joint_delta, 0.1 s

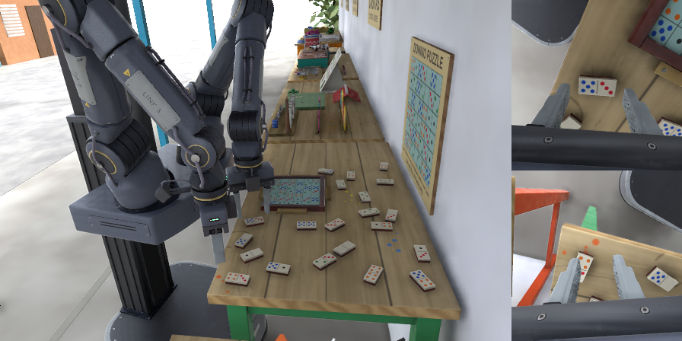R joints 4 17 -10 128 -30 34 -20, 330 -282 67, -1 1 -100, -53 85 1, 37. L joints -35 52 13 109 -38 41 21, 322 -75 39, 0 0 -100, 84 55 0, 61. Torso joints 397. Base. Camera 660 -826 518, -36 84 -41, 93 36 -8

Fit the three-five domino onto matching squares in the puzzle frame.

L497519487501488478508500 B500500500
